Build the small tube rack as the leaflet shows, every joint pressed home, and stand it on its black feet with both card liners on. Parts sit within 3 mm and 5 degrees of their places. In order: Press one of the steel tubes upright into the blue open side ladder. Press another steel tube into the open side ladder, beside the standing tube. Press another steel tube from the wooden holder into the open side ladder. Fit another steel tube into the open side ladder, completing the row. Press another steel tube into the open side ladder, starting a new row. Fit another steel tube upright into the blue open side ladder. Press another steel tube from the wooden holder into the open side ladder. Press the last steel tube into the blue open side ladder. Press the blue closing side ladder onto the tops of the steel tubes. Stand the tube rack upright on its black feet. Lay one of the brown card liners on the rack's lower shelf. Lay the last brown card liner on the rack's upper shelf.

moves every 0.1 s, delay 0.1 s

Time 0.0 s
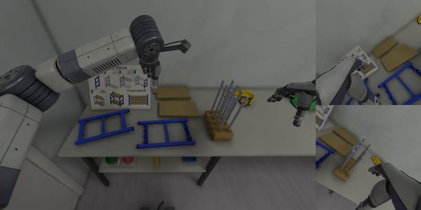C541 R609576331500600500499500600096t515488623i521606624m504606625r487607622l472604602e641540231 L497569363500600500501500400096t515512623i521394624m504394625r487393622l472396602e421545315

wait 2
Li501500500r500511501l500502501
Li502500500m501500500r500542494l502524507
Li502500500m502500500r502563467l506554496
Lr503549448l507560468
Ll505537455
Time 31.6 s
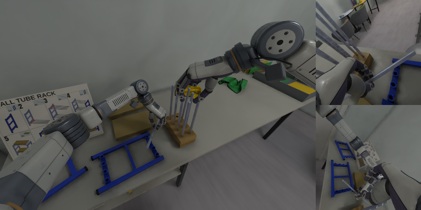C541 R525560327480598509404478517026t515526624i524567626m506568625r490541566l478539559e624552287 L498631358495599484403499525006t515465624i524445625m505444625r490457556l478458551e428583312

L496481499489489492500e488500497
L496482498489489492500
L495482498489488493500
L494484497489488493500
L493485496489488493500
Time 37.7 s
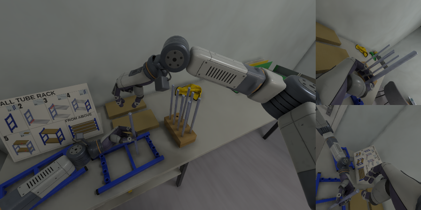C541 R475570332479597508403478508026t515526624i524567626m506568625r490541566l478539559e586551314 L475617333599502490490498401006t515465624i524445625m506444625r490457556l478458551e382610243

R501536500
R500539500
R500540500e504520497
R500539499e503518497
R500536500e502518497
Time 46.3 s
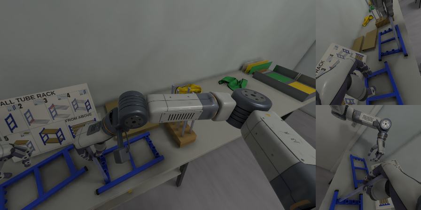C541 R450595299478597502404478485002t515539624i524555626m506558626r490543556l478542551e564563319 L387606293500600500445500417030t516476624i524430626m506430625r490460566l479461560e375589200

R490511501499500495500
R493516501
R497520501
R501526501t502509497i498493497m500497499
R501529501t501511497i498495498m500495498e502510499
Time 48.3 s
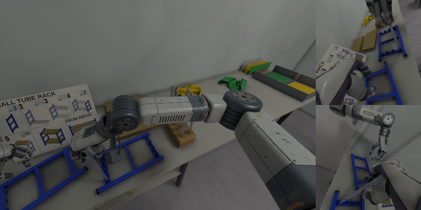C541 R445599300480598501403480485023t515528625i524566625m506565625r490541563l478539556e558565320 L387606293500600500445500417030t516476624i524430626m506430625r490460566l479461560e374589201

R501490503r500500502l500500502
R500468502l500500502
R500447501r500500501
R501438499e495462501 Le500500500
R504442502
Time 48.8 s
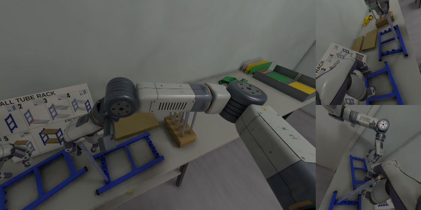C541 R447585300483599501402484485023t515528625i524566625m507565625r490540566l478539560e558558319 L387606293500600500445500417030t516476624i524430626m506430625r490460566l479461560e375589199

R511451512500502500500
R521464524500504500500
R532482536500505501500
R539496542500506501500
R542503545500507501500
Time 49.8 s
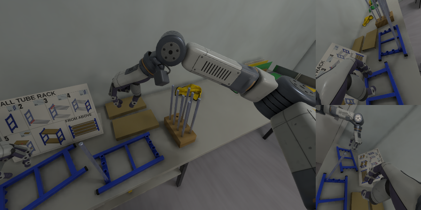C541 R476568332482598505402481501023t515528625i524566625m507565625r490540566l478539560e582552316 L387606293500600500445500417030t516476624i524430626m506430625r490460566l479461560e375589200

R541503545500507501500
R540503544501507501500e522503491
R541503544501507501500e518503492
R540502544501507500500e513502494
R540502544500507500500e511505494
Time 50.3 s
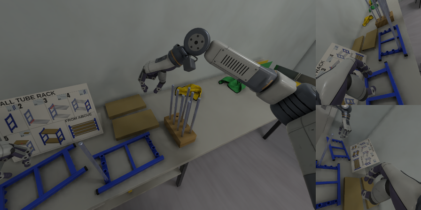C541 R495569354481598507403480512023t515528625i524566625m507565625r490540566l478539560e593555311 L387606293500600500445500416030t516476624i524430626m506430625r490460566l479461560e375589200

R541502545500507501500e508502496
R541503544501507501500e506503497
R538503541501506501500e503499499
R533503536501505500500e500499500
R524501526500504500500
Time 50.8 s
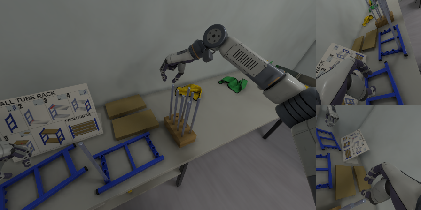C541 R515570375480597510405478523023t515528625i524566625m507565625r490540566l478539560e597557310 L387606293500600500445500416030t516476624i524430626m506430625r490460566l479461560e375589200

R512500513
R503500504
hold
hold
R499515499
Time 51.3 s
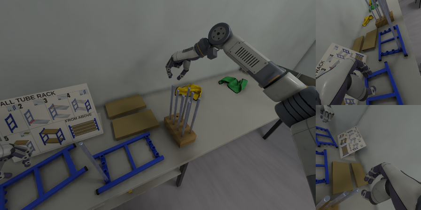C541 R519570380480597510406478525023t515528625i524566625m507565625r490540566l478539560e596556310 L387606293500600500445500417030t516476624i524430626m506430625r490460566l479461560e375589200

R499531499
R500545500
R501548501
R500549500e505522494
R500546499
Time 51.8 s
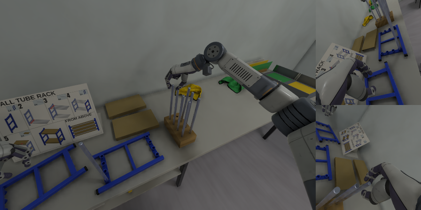C541 R519584380480598510406478525023t515528625i524566625m507565625r490540566l478539560e598564308 L387606293500600500445500417030t516476624i524430626m506430625r490460566l479461560e375589200

R500537499
R500529500
R500516500
hold
hold
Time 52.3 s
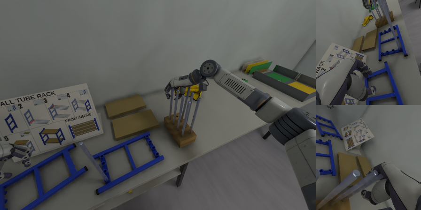C541 R519600380480597511406478525023t515528625i524566625m507565625r490540566l478539560e599572307 L387606293500600500445500416030t516476624i524430626m506430625r490460566l479461560e375589200

hold
hold
Rt500506500i500496500m500495500
hold
Rt500506500i500495500m500495500
Rt500505500i500495500m500495500
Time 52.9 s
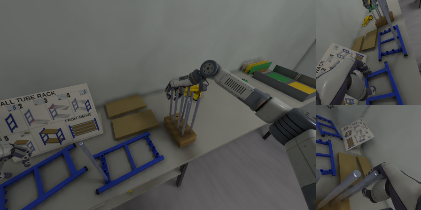C541 R519600380480597511406478525014t515533625i524562625m507561625r490540566l478539560e599572307 L387606293500600500445500417030t516476624i524430626m506430625r490460566l479461560e375589200

Rt500505500i500495500m500495500
Rt500505500i500495500m499500500
Rt500501500i500495500
Rt500504498i499499499m500497498
Rt501508497i499497498m500494498r500500498l501500498
Rt501512496i499495498m500493498r500500497
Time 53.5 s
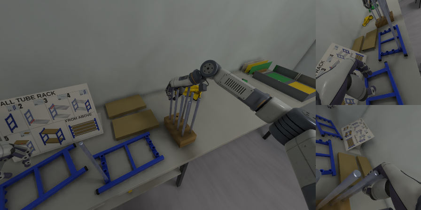C541 R519600380480597511406478525006t515537625i524557626m506559625r490540566l478539560e599572307 L387606293500600500445500417030t516476624i524430626m506430625r490460566l479461560e375589200

Rr500500497l501500497
Ri499495498r500500497
Rr500500497l501500497
Rr500500497
R500494501
R500479501r500500497l500500498
R500460501
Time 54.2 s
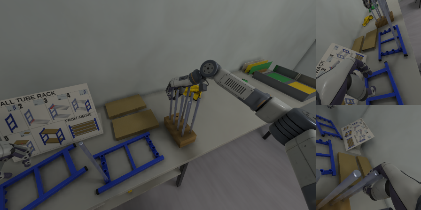C541 R519600380480597510406478525003t515538624i524557625m506557625r490540560l480539555e599571307 L387606293500600500445500417030t516476624i524430626m506430625r490460566l479461560e375589200

R500447500e499473505
R496444496r499501498l500501499e498471505
R490446491500499500500e496472505
R480459482500497500500
R469479472500495500500r500501499l500501499
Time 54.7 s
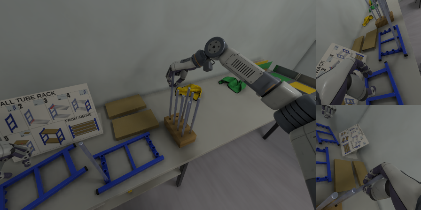C541 R518577379480597511406478525003t515538624i524557625m506557625r490541557l479540552e598560309 L387606293500600500445500417030t516476624i524430626m506430625r490460566l479461560e375589200

R461495464500493500500
R457500460500493500500
R457501460500493500500r500502499l500501499e492499504
R456501459500493500500
R456500460500493500500
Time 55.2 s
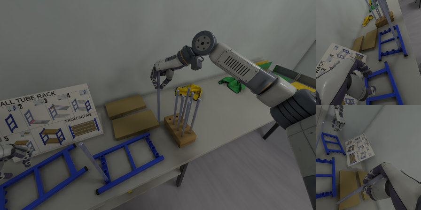C541 R500572362480598509404479515003t515538624i524557625m506557625r490542556l478541551e594558311 L387606293500600500445500416030t516476624i524430626m506430625r490460566l479461560e375589200

R457499460500493500500
R457499461500493501500
R457500460499493501500e477495509
R457500460499493500500
R457500460500493500500
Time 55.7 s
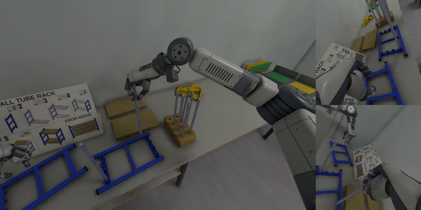C541 R478572342478597506402478504003t515538624i524557625m506557625r490543556l478542551e585557315 L387606293500600500445500417030t516476624i524430626m506430625r490460566l479461560e375589200

R456499460500493500500
R457500460500494500500
R458500460500494500500
R457500460500493501500
R459506463500493501500e464497504
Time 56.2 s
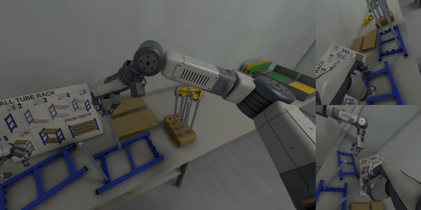C541 R458571322479598504403479493003t515538624i524557625m506557625r490543556l478542551e569553319 L387605293500600500445500417030t516476624i524430626m506430625r490460566l479461560e375589200

R464515467500494501500
R475528477500496500500
R488538488m500494497
R497540497
R501535500
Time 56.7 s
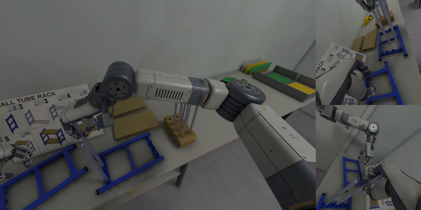C541 R443580309478598502404479485003t515538624i524557625m506557625r490543556l478542551e556558320 L387607293500600500445500417030t516476624i524430626m506430625r490460566l479461560e375589200

R500524500
R500512500
hold
hold
hold
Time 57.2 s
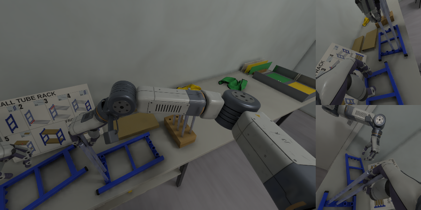C541 R443593308478597502404478485003t515538624i524557625m507557625r490543556l478542551e557564319 L387606293500600500445500417030t516476624i524430626m506430625r490460566l479461560e375589199

R498501500
R496502501
R497503500
R499504501
R500505500e500500500
R500506500e500501500
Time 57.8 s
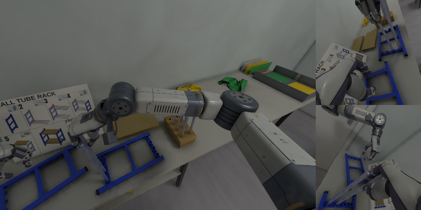C541 R442594308478597502404478485003t515538624i524557625m507557625r490543556l478542551e556565319 L387606293500600500445500417030t516476624i524430626m506430625r490460566l479461560e375589199

R500507500e501502500
R501508500e502503500
R501509501
R501511501
R500517500t502510497m499493497
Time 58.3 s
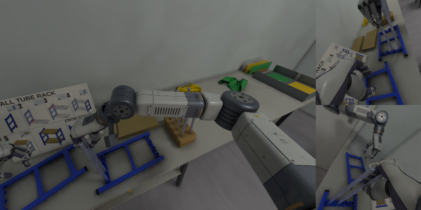C541 R442596308478597502404478485003t515538624i524557625m507557625r490543556l478542551e557565319 L387606293500600500445500416030t516476624i524430626m506430625r490460566l479461560e375589200

R500521500
R501526500
R501530501t501511496m500495498
R500530501
R500530501499500497500
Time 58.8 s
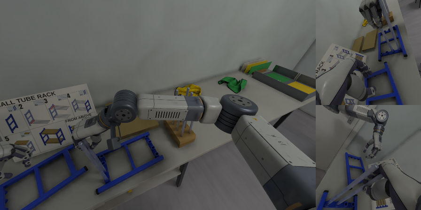C541 R441599309475597502404475485002t516539624i524556625m506556625r490543556l478542551e556568319 L387606293500600500445500417030t516476624i524430626m506430625r490460566l479461560e374589200

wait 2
Rt500508497i499497499m500497498
Rt500503500i500499500m500499500
Rt500499500i500501500m500501500
Rt500497500i500503500m500503500
Rt500495500i500505500m500505500
Rt500492500i500509500m500509500r500498504l501498504
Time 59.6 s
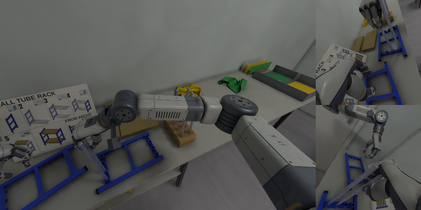C541 R441599309474597502404475485005t515536624i524557625m506557625r490543556l478542551e557568319 L387605293500600500445500417030t516476624i524430626m506430625r490460566l479461560e374589201

Rt500493500i500506500m500508500l500499503
Rt500496500m500507500r500498507l501498506
R500527501r500500504l500499503
R500514501m501502501r500500504l500500503
R500497501m501500501l500500502
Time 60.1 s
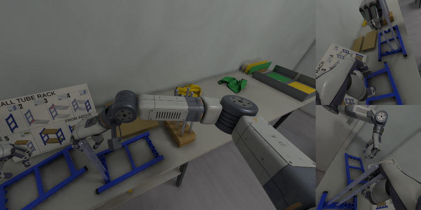C541 R441599309474596502405474485024t515528624i524565625m506569625r490541562l478539556e557569319 L387605293500600500445500417030t516476624i524430626m506430625r490460566l479461560e374589201

R500476501m501499501r500500502
R499455500m500498500r500500502e495471503
R500441499m500497500l501500501e494464503
R502441499r500499501e495465502
R508447505500501500500l500500501e502470501 Le500502500
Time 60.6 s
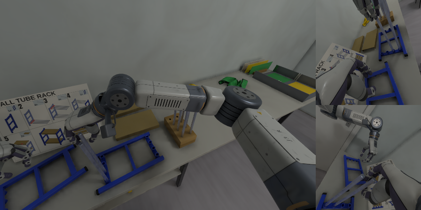C541 R442585309477597502404478485023t515528624i524565625m507567626r490541566l479539558e556559319 L387606293500600500445500417030t516476624i524430626m506430625r490460566l479461560e375589200

R517455513500502500500
R531474523500504500500m499499499
R542490529500505500500
R548501533500506500500
R548502534500506500500
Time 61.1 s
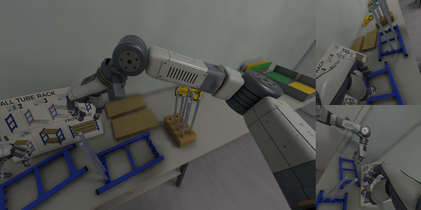C541 R452567316477597503403478489022t515528624i524565625m506565625r490540566l478539559e564551319 L387606293500600500445500417030t516476624i524430626m506430625r490460566l479461560e375589200

R547503533500506499500e540507492
R547503533500506499500e540505490
R547503532500506500500e536505489
R548503534500506500500e534506488
R547502534500506500500
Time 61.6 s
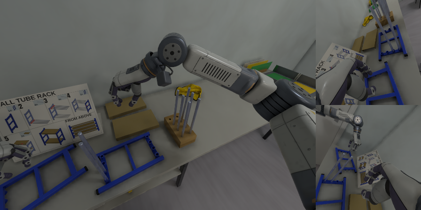C541 R476568333478597505403478499022t515528624i524565625m506565625r490540566l478539559e585555315 L387606293500600500445500417030t516476624i524430626m506430625r490460566l479461560e375589200

R547502534500506500500
R548503533500506499500
R548503533500506499500
R547502533500507499500
R547502534500507500500e521501487
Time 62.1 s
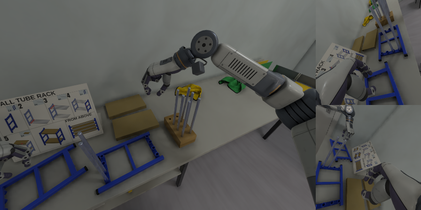C541 R499569349479597507403478509022t515528624i524565625m506565625r490540566l478539559e598558309 L387606293500600500445500417030t516476624i524430626m506430625r490460566l479461560e375589200

R548502534500506500500
R548502533500506500500
R547502533500506499500
R546503533500506499500
R540502528500505500500
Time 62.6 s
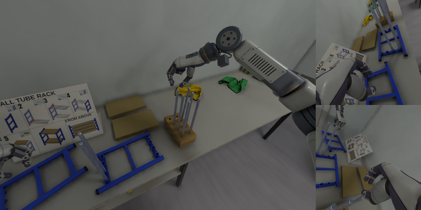C541 R522569366479597509404478520022t515528624i524565625m506565625r490540566l478539559e606559304 L387606293500600500445500417030t516476624i524430626m506430625r490460566l479461560e375589200

R531502522500504500500
R517501512
hold
hold
hold
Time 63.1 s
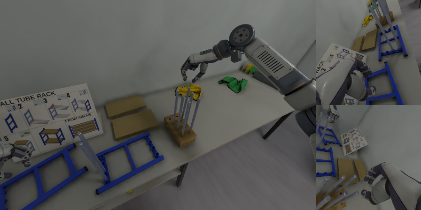C541 R535570375480597510406478525022t515528624i524565625m506565625r490540566l478539559e607559303 L387606293500600500445500416030t516476624i524430626m506430625r490460566l479461560e375589200

R500500500500501500500
R500502500
R500514500e504505496
R500529500e505512495
R500543500e505519494
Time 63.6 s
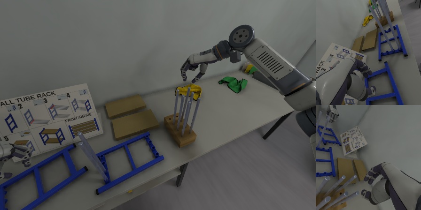C541 R535572375480597511406478526022t515528624i524565625m506565625r490540566l478539559e608560303 L387606293500600500445500417030t516476624i524430626m506430625r490460566l479461560e375589200

R500549501e505521493
R500549500
R500546500
R500538499
R500529500
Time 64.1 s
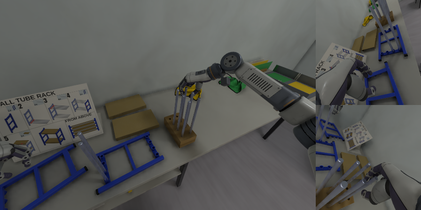C541 R535593375480597510406478526022t515528624i524565625m506565625r490540566l478539559e610569299 L387606293500600500445500416030t516476624i524430626m506430625r490460566l479461560e375589200

R500516500
hold
hold
hold
Rm501501501
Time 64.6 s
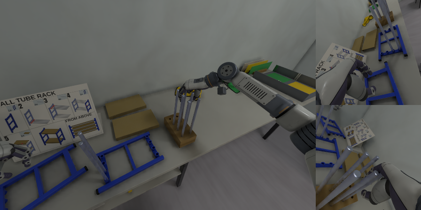C541 R535601375480597511406478526022t515528624i524565625m506565625r490540566l478539559e610573299 L387606293500600500445500417030t516476624i524430626m506430625r490460566l479461560e375589200

Rt500505500i499496501
Rm500501500
Rt500505500i500495500
Rt500505500i500493500
hold
Rt500504500i500499499
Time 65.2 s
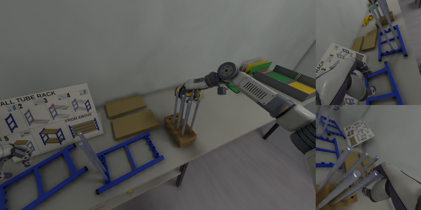C541 R535601375480597511406478526013t515535624i524560626m506566625r490540566l478539559e610573299 L387606293500600500445500417030t516476624i524430626m506430625r490460566l479461560e375589200

Rt500504500
Rt499504500
Rt499505500
Rt500502499i499498500m500499500
Rt501506497i499495499m500496499r500500498l501500499
Rt501510496i499493498m500495498r500500497l501500497
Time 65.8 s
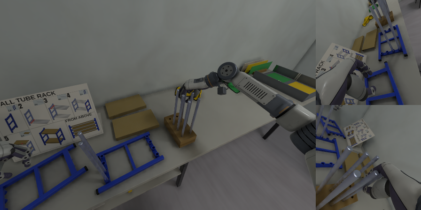C541 R535601375480597511406478526009t515539625i524560626m506566625r490540566l478539559e610573299 L387606293500600500445500417030t516476624i524430626m506430625r490460566l479461560e375589200

Rt501510496r500500497
Rt501510497i498493498m500498500r500500497l501500497
Rm500500501r500500497
Rr500500497l500500498
R500494501r500500497l500500498
R500479501
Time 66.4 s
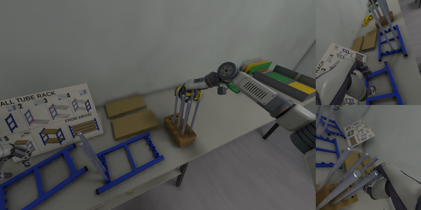C541 R535601375480597511406478526005t515540624i524559626m506562624r490540561l479540555e610573299 L387606293500600500445500417030t516476624i524430626m506430625r490460566l479461560e375589200

R500460501t502508497i499494498r500501497l500501498
R499447500501500500500t501506498m500501500e499475506
R496443501e495473509
R492447505501499500500t501508497r499501499l500501499e489474512
R482461509500498500500m500498499e480479517
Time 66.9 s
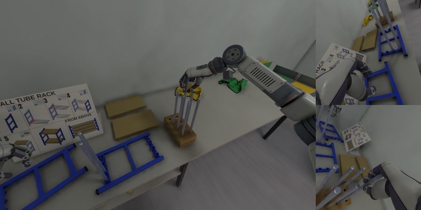C541 R535583375480597511406478526004t515541624i523558625m506563625r491541557l479541552e609564301 L387606293500600500445500417030t516476624i524430626m506430625r490460566l479461560e375589200

R471479513500496500500t502508497m500497499r499502499l500501499e472486520
R463494509500495500500t501505498e471493519
R460500500500495500500t501503499i500497499e476498514
R458501487500496500500m500498499e484500509
R456500476500495500500e488502506
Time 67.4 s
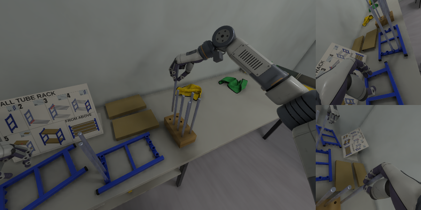C541 R521572379480597510404478520003t516542623i524557625m506563625r490542556l478542551e597558309 L387606292500600500445500417030t516476624i524430626m506430625r490460566l479461560e375589199

R455500470501495500500t500504499i499497499e490502505
R454499466500494500500e488500506
R453500465500494500500e487499506
R453500464500494500500e484500507
R453500465500494501500m500497499e483499507
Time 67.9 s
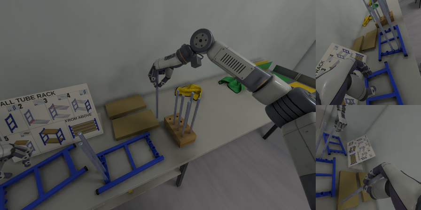C541 R499572364480598508403479511003t515542623i524557625m506564625r490542556l478542551e591558312 L387606293500600500445500417030t516476624i524430626m506430625r490460566l479461560e375589200

R453500464500494501500
R453500465500494500500
R454499465500494500500
R453500465500494500500
R453500465500494501500
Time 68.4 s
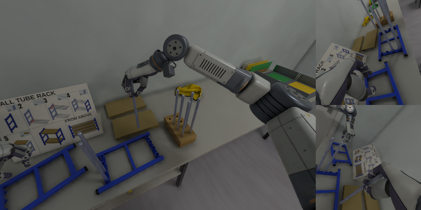C541 R476572347479598506402479501003t515542624i524557625m506563625r490542556l478542551e580557316 L387606293500600500445500417030t516476624i524430626m506430625r490460566l479461560e375589200

R454500465500494501500e467493507
R454500465500494500500
R454500465500495500500
R453500465500494500500
R457505467500495500500
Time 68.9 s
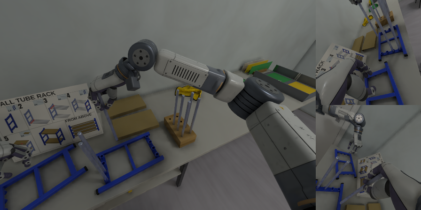C541 R453572329478598504403479491003t515542624i524557625m506563625r490542556l478542551e564554319 L387606293500600500445500417030t516476624i524430626m506430625r490460566l479461560e375589200

R462516472500495500500
R473528479e478511499
R487538490500498501500e492518499
R497539497e503521499
R501535501e504520499
